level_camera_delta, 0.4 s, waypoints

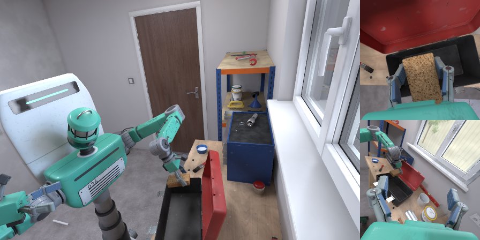R -407 406 426, 89 12 44, 46 -24 -86, 116. L -52 686 754, 46 88 -8, -13 -3 -99, 60. Base. Camera 950, -5 43 90, 99 11 0

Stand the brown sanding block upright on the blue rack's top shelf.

R500500500 L552374570488508462491 B500500500
